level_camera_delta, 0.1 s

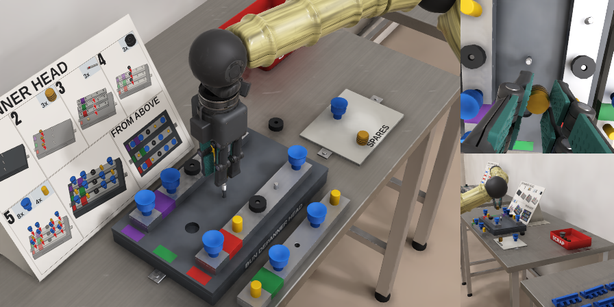R -17 872 855, 1 100 1, 66 0 -75, 20. Base. Camera 1871, 0 70 71, 100 0 0

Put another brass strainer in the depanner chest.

R461511464500482501490 B500500500
